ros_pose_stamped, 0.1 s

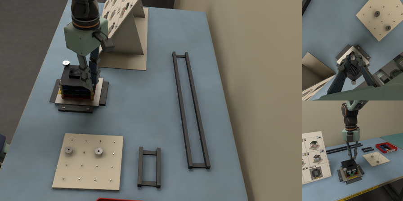R 463 103 99, 0 0 -100, -50 -86 0, 17. Base. Camera 585 -499 675, 6 68 -73, 100 1 9
pose: {position: {x: 0.4633, y: 0.1027, z: 0.0989}, orientation: {x: 0.965, y: -0.260, z: 0.000, w: 0.002}}
gripper: {position: 0.0171}
base: {forward: 0.0000, left: 0.0000, turn_left: 0.000}

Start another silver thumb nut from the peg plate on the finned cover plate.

pose: {position: {x: 0.4626, y: 0.1034, z: 0.0979}, orientation: {x: 0.884, y: -0.467, z: 0.000, w: 0.002}}
gripper: {position: 0.0094}
base: {forward: 0.0000, left: 0.0001, turn_left: 0.000}
